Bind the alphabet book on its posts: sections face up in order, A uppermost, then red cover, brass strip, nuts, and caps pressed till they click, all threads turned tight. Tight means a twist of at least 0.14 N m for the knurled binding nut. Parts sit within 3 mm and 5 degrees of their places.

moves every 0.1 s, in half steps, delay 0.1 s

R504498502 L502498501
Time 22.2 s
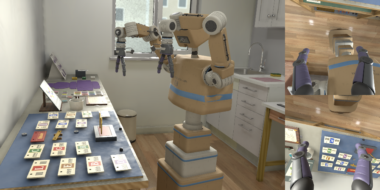C513 R468560662500600500538500408126t500426646i500574647e513501695 L531550599500600500462500592126t500575646i500426647e585486580

R503494504e500496500 L502492501
R503480504e501480503 L504480502e495484502
R504462502e503464504 L503462504e495468502
R504448502e507454499 L503448504e495458504
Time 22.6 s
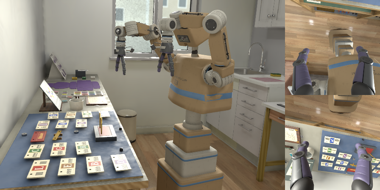C513 R468556662500600500538500408126t500426646i500574647e514497696 L531546599500600500462500592126t500575646i500426647e585483581

R504442502e508450502 L504442502e496454512
R503448504e505454503 L502448501e495456509
R503450504e501456503 L501450503e495456506
R502456501500500500500e498458499 L502456501e493458501
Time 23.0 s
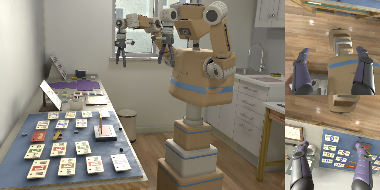C513 R468545662500600500538500408126t500426646i500574647e516486697 L531535599500600500462500592126t500575646i500426647e585472582

R503464499e495460502 L502464501e490462488
Re494476504 L502480501e489478487
L502494501
R503498504
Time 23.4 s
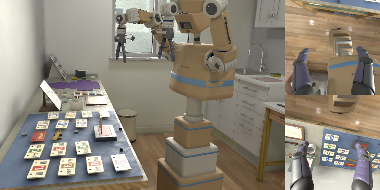C513 R468541662500600500538500408126t500426646i500574647e515480698 L531531599500600500462500592126t500575646i500426647e583467580

hold
hold
hold
B502503500
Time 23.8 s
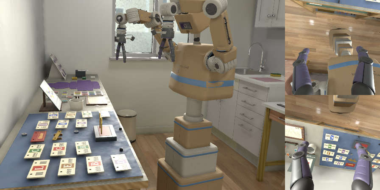C513 R468540662500600500538500408126t500426646i500574647e515480698 L531530599500600500462500592126t500575646i500426647e584467580

B508509500
B515517500
B522524501
B528532501
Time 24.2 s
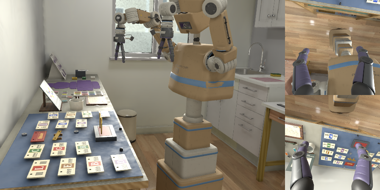C513 R465541655500600500538500408126t500426646i500574647e512480689 L528530592500600500462500592126t500575646i500426647e581467572

B533538501
B537543501
B542548501
B543549501
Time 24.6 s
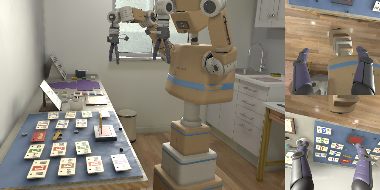C513 R458541632500600500539500408126t500426646i500574647e505480667 L521530569500600500461500592126t500575646i500426647e574467550

B544550501
B544551501
B543549501
B541546501
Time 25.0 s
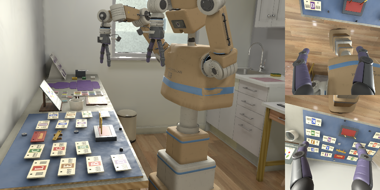C513 R449541604500600500539500408126t500426646i500574647e496480641 L512531542500600500461500592126t500575646i500426647e565467524

B537542501
B532536501
B526529500
B519521500
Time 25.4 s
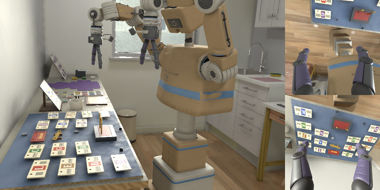C513 R442540584500600501539501408126t500426646i500574647e489479622 L506531522500600500461500592126t500575646i500426647e559467504

B512515500
B505506500
hold
hold
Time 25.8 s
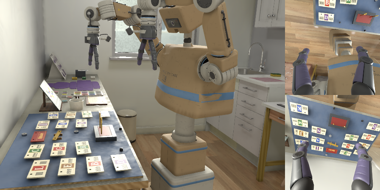C513 R441540580500600500539500408126t500426646i500574647e488479617 L504530518500600500461500592126t500575646i500426647e557467499

hold
hold
hold
hold
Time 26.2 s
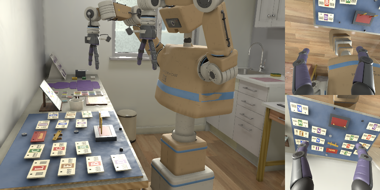C513 R441541580500600500539500408126t500426646i500574647e488480616 L504530518500600500461500592126t500575646i500426647e557467499

hold
R501510507500494500500t500505500i500494500 L502502501500494500500t500495500i500506500
R495524511500488500500t500512500i500488500 L501510498500488500500t500488500i500512500
R489542517500476500500t500512500i500489500 L498520495500478500500t500488500i500512500e497506485
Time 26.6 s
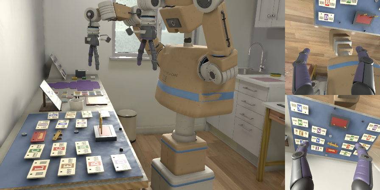C513 R440543581500600500543500410119t500431646i500567647e486480618 L504532518500600500457500590120t500569646i500432647e557468498

R486558522500468500500t500510499i500490499 L497528492500468500500t500490500i500511500e498506481
R484566526500464500500t500507500i500489500 L500532491500464500500t500493500i500511500e497510476
R483568525500462500500t500505500i500489500 L500534491500462500500t500495500i500511500e490514472
R483568525499462502500t500505500i500488500e456530533 L499534488499462502500t500495500i500511500
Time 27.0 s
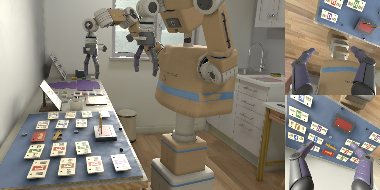C513 R437557586500600501564500423094t500443646i500554647e478483627 L503539515501600500436500577094t500557646i500446647e556470493

R482570527497462501500t500506500i500489500e452538532 L499534488499462502500t500494500i500511500
R482572527500460500500t500507500i500496500e454544528 L499534488500462500500t500493500i500504500
R482570527500460500500t500508500i500495500e458544521 L498534490500462500500t500492500i500504500e484516478
R482568527500462500500t500508500e463544519 L498534490500462500500t500492500i500503500e490512484
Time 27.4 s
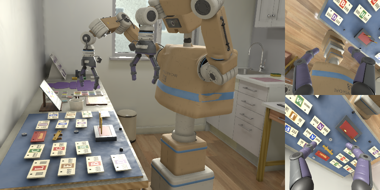C513 R432572591500600500583500445078t500451646i500545647e468491634 L502546513500600500418500557078t500549646i500455647e553473488

R482570527500462500500t500499500i500495500e464546517 L499534488500460500500t500502500i500504500e490514484
R483568525499462502500t500506500i500483498e465550516 L499534488500462500500t500494500i500517498
R483568525499462502500t500502500i500499500e468552515 L499534488499462502500t500498500i500501500
R482570527499462502500t500503500i500504500e471552512 L499534488499462502500
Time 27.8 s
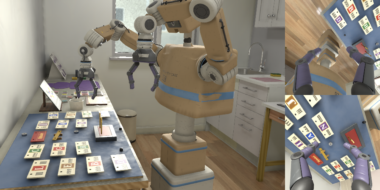C513 R428587596500600500595500470061t500457646i500534646e461501638 L501554510500600500405500531062t500544647i500465646e551477484

R483570525500462500500t500501500e475554510 L501534489500462500500t500499499
R483568525500462500500i500504500e477554506 L498534490500462500500
R483570525499460502500e478556507 L499534488500462500500t500499500
R483568525499462502500e480560508 L499534488500462500500
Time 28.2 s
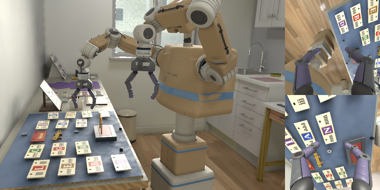C513 R424603601501600500600499498068t500457646i500542647e456512641 L501562508500600500400500504068t500543646i500459647e548481479

R484562523499464502500e485554503 L499534488500462500500
R488548519499472502500e491538500 L498534490500462500500
R494530512499482502500e495528497 L498534490499462502500
R499512506 L499534488499462502500
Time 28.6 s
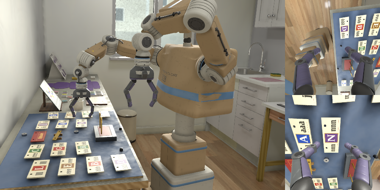C513 R421614605500600500598500519068t500457646i500542647e454520643 L500570505500600500403500476068t500543646i500458647e546486476

R502500501500498500500 L499532488500462500500
L499534488500462500500
L499534488500462500500
L499534488500462500500
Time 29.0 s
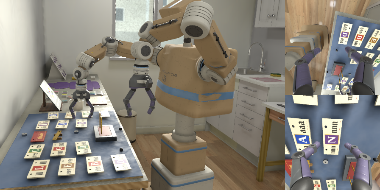C513 R421614605500600500598500520068t500457646i500542647e454521642 L499577503500600500414500450068t500543646i500458647e543491473

L499534488499462502500
L499534488499464502500
L499534488500464500500
L498534490500462500500
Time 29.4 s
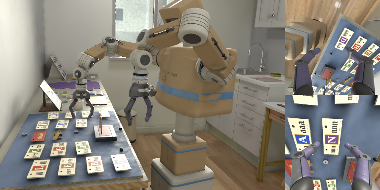C513 R421614605500600500598500519068t500457646i500542647e454520643 L498585500500600500430500428068t500543646i500458647e540496470

L498530490499464502500
L499522493499474502500
L502514496500484500500
L501506498500492500500
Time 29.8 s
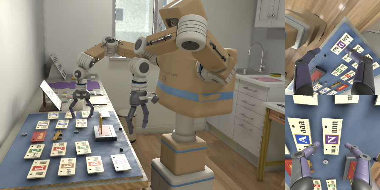C513 R421614605500600500598500519068t500457646i500542647e454520643 L498590498500600500446500416068t500543646i500458647e539500469

hold
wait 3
L504496502
R504496502 L505494503
R505494503
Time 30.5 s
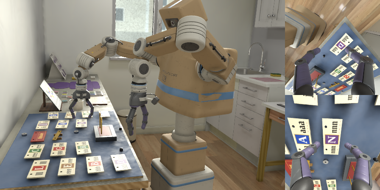C513 R421614605500600500598500519068t500457646i500542647e454520643 L498591498500600500447500415068t500543646i500458647e539500469

hold
hold
hold
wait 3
R502506501
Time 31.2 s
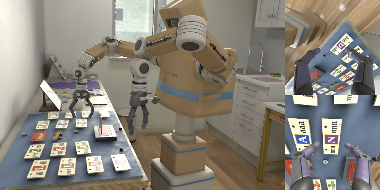C513 R421614605500600500598500519068t500457646i500542647e454520643 L498590498500600500447500415068t500543646i500458647e539500469

R499516502
R499530502501500503500
R497538501
R499534502e496534491
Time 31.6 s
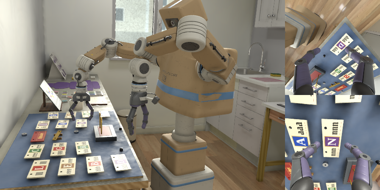C513 R420620605500600500598500519068t500457646i500542647e453524642 L498590498500600500447500415068t500543646i500458647e539500469

R502520501t500506500i500494500e496528495
R503510504t500501500i500498500
Rt500505499i500492499
Rt500505500i500495500
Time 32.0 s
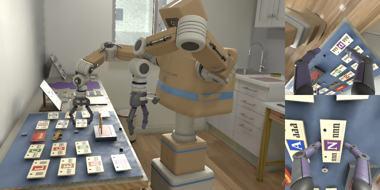C513 R420623606499600500598500519061t500460646i500538646e453528642 L498590498500600500447500415068t500543646i500458647e539500469

Ri500495500
Rt500500501i500500501
Rt500503499i500494499
Rt500506498i500489498
hold
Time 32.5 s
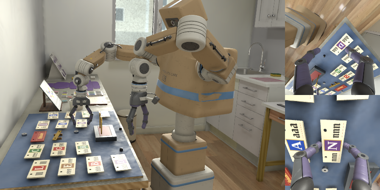C513 R420623606499600500598501519054t500464646i500535646e453528642 L498590498500600500447500415068t500543646i500458647e539500469

R504494502t500507499i500489498
R504480500
R505460498
R520436488
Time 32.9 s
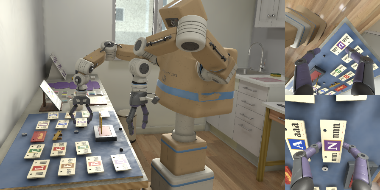C513 R420620605499600500598501520054t500464646i500534646e453525643 L498590498500600500447500415068t500543646i500458647e539500469

R538416475501498498500
R555410463
R566416455e516444481
R577428447500498500500e518444473 Le500496504
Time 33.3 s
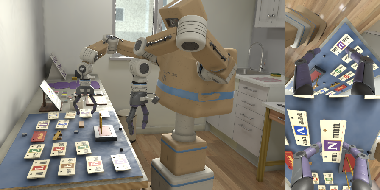C513 R430603598499600500598501520054t500464646i500534646e456514642 L498590498500600500447500415068t500543646i500458647e539500469

R584442442e519454463
R587464437e520464452
R591482432499498497500e519478445
R592496435e517492441
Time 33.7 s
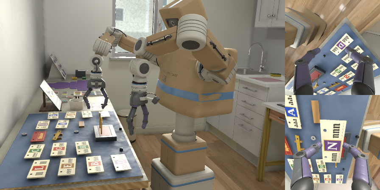C513 R447595585499600500598501522054t500464646i500534646e460506634 L498591498500600500447500415068t500543646i500458647e539499469

R588504438499498497500
R569506453
R544502471
R523500487
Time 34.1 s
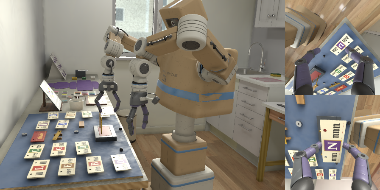C513 R461596574500600500597500522054t500464646i500534646e462506624 L498590498500600500447500415068t500543646i500458647e539499469

hold
hold
hold
hold
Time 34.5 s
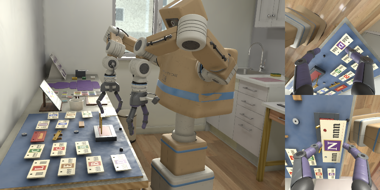C513 R462596573500600500597500523054t500464646i500534646e462506624 L498590498500600500447500415068t500543646i500458647e539499469

hold
R500498504
hold
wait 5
R491502500
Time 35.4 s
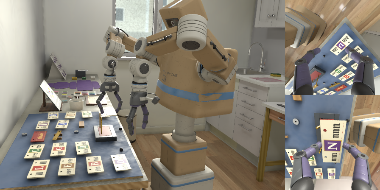C513 R462596573500600500597500523054t500464646i500534646e462506624 L498590498500600500447500415068t500543646i500458647e539499469

R479508498
R473514495
R477516497
R485518499
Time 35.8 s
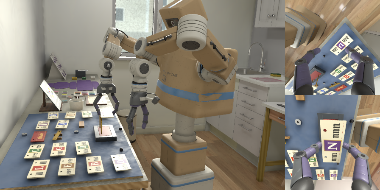C513 R457599572501600500597499522054t500464646i500534646e462509623 L498590498500600500447500415068t500543646i500458647e539499469

R496516503
R503508504
hold
R502498501
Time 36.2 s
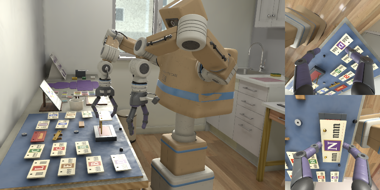C513 R456601572500600500597500523054t500464646i500534646e461510623 L498590498500600500447500415068t500543646i500458647e539499469

hold
R501500503
R501508503
R503520504
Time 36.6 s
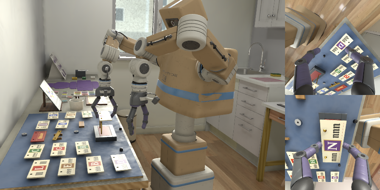C513 R456602572500600500597500523054t500464646i500534646e461511622 L498590498500600500447500415068t500543646i500458647e539499469

R503536504
R503546504
R502550501
R501548503
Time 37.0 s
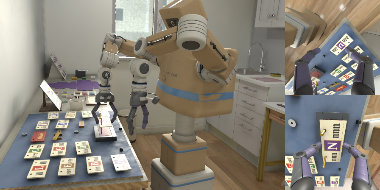C513 R456612572500600500597500523054t500464646i500534646e460517621 L498590498500600500447500415068t500543646i500458647e539499469

R501538503
R503526504t500505499i500492499
R503514504t500502500i500497500
Rt500499500i500501500
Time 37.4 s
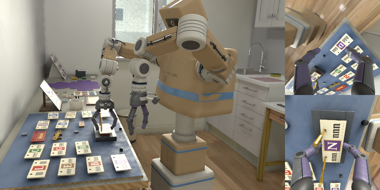C513 R456618573500600500597500523054t500463646i500534646e459522620 L498590498500600500447500415068t500543646i500458647e539499469

R502500501t500497500i500503500
Rt500495500i500506500
Rt500494500i500509500
Rt500494500i500510501
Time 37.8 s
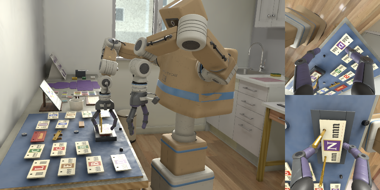C513 R456618572500600500597500523060t500459646i500536646e459522620 L498590498500600500447500415068t500543646i500458647e539499469

Rt500495500i500510501
R504496502500498500500i500509501
R504482502t500501500i500510501
R503460504t500502500
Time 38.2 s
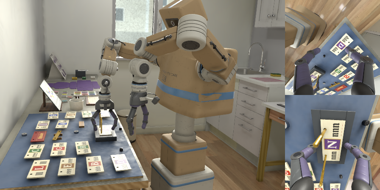C513 R456617572500600500597500523073t500455646i500545647e459521620 L498591498500600500447500415068t500543646i500458647e539499469

R501428503i500499500
R501406507i500496500
R487408529t500501500i500495500e508438533
R473434556
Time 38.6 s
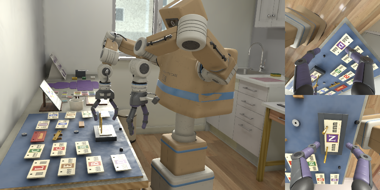C513 R455601575500600500597500523070t500457646i500544647e460510625 L498590498500600500447500415068t500543646i500458647e539499469

R461472581
R453506595
R451522600500498500500
R450524605
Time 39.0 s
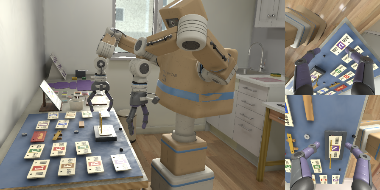C513 R446600593500600499597500524069t500457646i500542647e457509642 L498590498500600500447500415068t500543646i500458647e539499469

R450524605502498501500
R451524603e498512569
R451524600502498501500
R451522599
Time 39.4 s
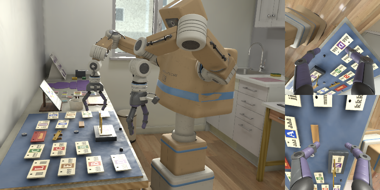C513 R435605615500600500597500525069t500457646i500542647e457511659 L498590498500600500447500415068t500543646i500458647e539499469

R451522600e504532563
R451522600500498500500e505536556
R452522597e507534548
R454522593501498503500e506530537
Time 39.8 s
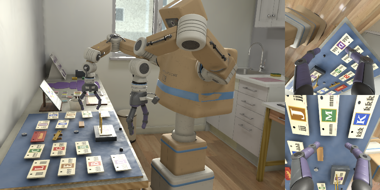C513 R425611636501600499596499526069t500457646i500542647e459518672 L498590499500600500447500415068t500543646i500458647e539499469

R465516572
R478508547
R491502522502500501500
hold
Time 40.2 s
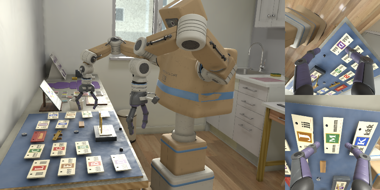C513 R419614647500600500596500527069t500457646i500542647e460521676 L498590499500600500447500415068t500543646i500458647e539499469

hold
hold
hold
R504494497
R505494496
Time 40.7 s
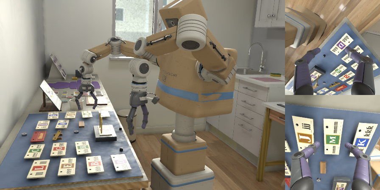C513 R419613647500600500596500527069t500457646i500542647e460521676 L498590499500600500447500415068t500543646i500458647e539499469

hold
hold
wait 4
R503506499
R504516502
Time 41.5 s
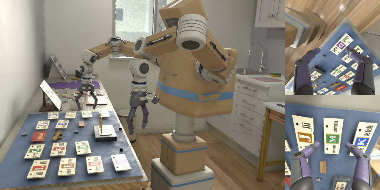C513 R419614647500600500596500527069t500457646i500542647e459521675 L498590499500600500447500415068t500543646i500458647e539499469

R503530504e494530499
R501538503
R502534501 L503498499
R503522499t500506500i500494500
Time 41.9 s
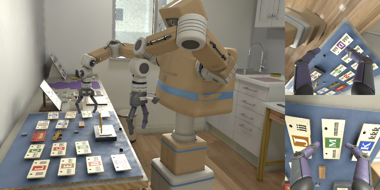C513 R419622647500600500596500527069t500457646i500542647e458526675 L498590499500600500447500415068t500543646i500458647e539499469

R503510499t500501500i500498500
Rt500505500i500492499
Rt500505500i500495500
Rt500505500i500495500
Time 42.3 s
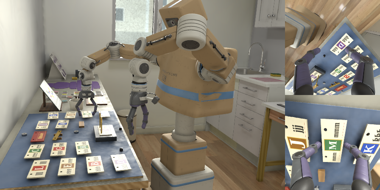C513 R419623647500600500596500527057t500463646i500536646e458527675 L498590498500600500447500415068t500543646i500458647e539499469

Rt500501500i500495500
Rt500502500
Rt500506499i500490498
Rt500507499i500490498
R503494499t500508499i500490498
R503482499
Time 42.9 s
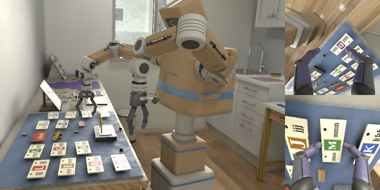C513 R419623647500600500596500527054t500464646i500534646e458527675 L498590498500600500447500415068t500543646i500458647e539499469

R505468494
R517452475500502500500
R532442451
R545446431
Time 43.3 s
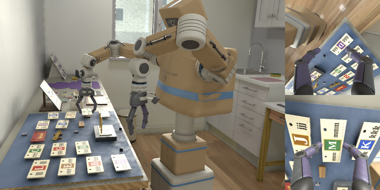C513 R421616644500600500597500526053t500464646i500534646e459523675 L498590499500600500447500415068t500543646i500458647e539499469

R551456418
R553460415500502500500
R552462412e492466446
R553460410e493460436
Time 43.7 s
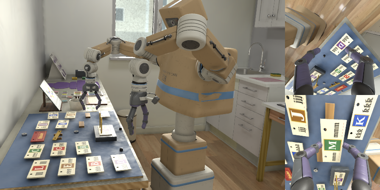C513 R430607627499600500597501525053t500464646i500534646e457518668 L498590498500600500447500415068t500543646i500458647e539499469

R554462413501502498500e495462435
R554460413e500460430
R554462413e504462428
R554466413498502499500
